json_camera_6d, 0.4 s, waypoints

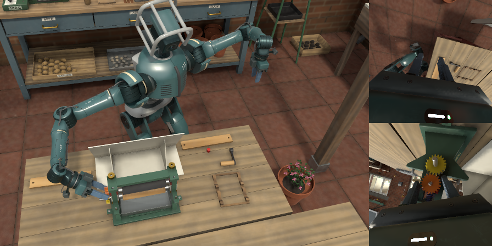R -328 288 1373, 81 44 38, -24 -35 91, 55. L 364 -235 1702, -5 68 73, 25 72 -65, 38. Base. Camera 1372, 5 -69 -73
{"right": {"position": [-0.328, 0.288, 1.373], "rotation": [-0.531, 0.828, 0.181, -0.239, -0.351, 0.905], "gripper": 0.055}, "left": {"position": [0.364, -0.235, 1.702], "rotation": [0.968, -0.147, 0.203, 0.246, 0.716, -0.654], "gripper": 0.038}, "base": [0.000, 0.000, 0.000]}

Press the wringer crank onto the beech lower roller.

{"right": {"position": [-0.348, 0.271, 1.359], "rotation": [-0.521, 0.834, 0.182, -0.243, -0.350, 0.905], "gripper": 0.055}, "left": {"position": [0.364, -0.235, 1.702], "rotation": [0.968, -0.147, 0.203, 0.246, 0.716, -0.654], "gripper": 0.038}, "base": [0.000, 0.000, 0.000]}
